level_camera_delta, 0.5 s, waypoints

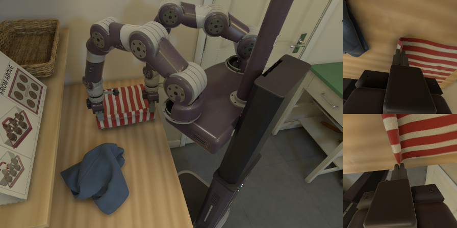R -40 827 827, 1 100 -9, -25 9 96, 3. L -280 830 757, 1 100 -1, -26 1 97, 3. Base. Camera 1755, 5 72 69, 100 -7 0

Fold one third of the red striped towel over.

R487499547491500497501 L483498546501501500501 B500500500
